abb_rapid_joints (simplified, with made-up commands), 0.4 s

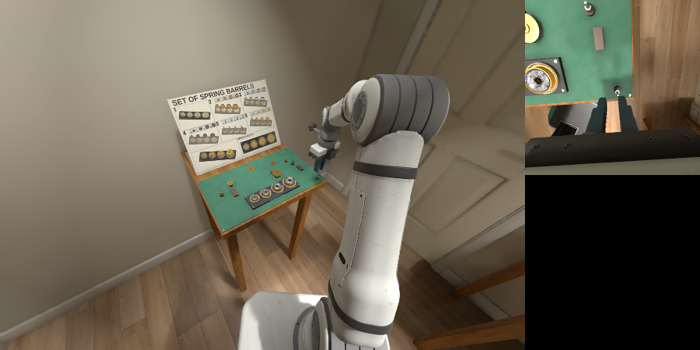R joints 4 28 96 0 56 -40, 605 -41 68, 0 0 -100, 58 -81 0, 17. Torso joints 444. Base. Camera 6 155 595, 72 5 -70, 6 -100 0
MoveAbsJ [4.4,27.6,96.4,0.3,56.0,-40.2], v10, fine, tool0;
g_MoveTo 16.5;
Set_torso [444.2];
Set_base [0.0,0.0,0.0];

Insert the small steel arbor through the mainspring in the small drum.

MoveAbsJ [5.1,29.1,96.4,0.0,54.2,-40.7], v50, fine, tool0;
Set_base [0.2,0.0,0.0];
